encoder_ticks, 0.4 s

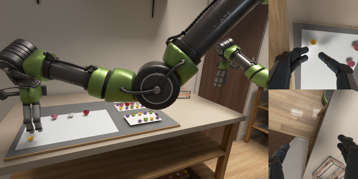R joints -5 16 106 -38 -103 -125, 559 -247 124, -1 0 -100, -42 91 0, 123, tips 0 -71 145, 12 70 146, -12 70 146. L joints 64 32 72 35 -83 121, 403 738 68, 1 0 -100, 100 4 1, 24, tips 0 22 145, 12 -20 147, -12 -20 146. Torso joints 627. Base. Camera -140 607 337, 90 -35 -28, -35 -94 4
1995,2229,3256,1614,878,621,123,0,-71,145,12,70,146,-12,70,146,2778,2407,2866,2448,1103,3420,24,0,22,145,12,-20,147,-12,-20,146,627,0,0,2048

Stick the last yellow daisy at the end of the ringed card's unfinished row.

1995,2229,3256,1615,878,621,124,0,-71,145,12,70,147,-12,70,147,2787,2442,2739,2458,1176,3355,25,0,21,146,12,-19,147,-12,-20,146,627,0,0,2048
